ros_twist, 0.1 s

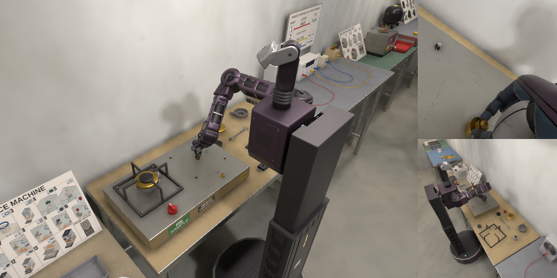R 425 46 109, -1 0 -100, 96 -27 -1, 5, tips 15 28 104, 13 54 105, 6 38 53, -8 36 47, -18 35 43. Base. Camera -375 757 1030, 56 -56 -61, -70 -71 0

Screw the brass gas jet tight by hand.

twist: {linear: {x: 0.003, y: 0.002, z: -0.005}, angular: {x: 0.07, y: -0.02, z: 2.06}}
gripper: {position: 0.007}
thumb: {thumb_x: 0.000, thumb_y: 0.000, thumb_z: 0.000}
index: {index_x: 0.000, index_y: 0.000, index_z: 0.000}
middle: {middle_x: 0.000, middle_y: 0.000, middle_z: 0.000}
ring: {ring_x: 0.000, ring_y: 0.000, ring_z: 0.000}
little: {little_x: 0.000, little_y: 0.000, little_z: 0.000}
cmd_vel: {linear: {x: 0.000, y: 0.000}, angular: {z: 0.00}}
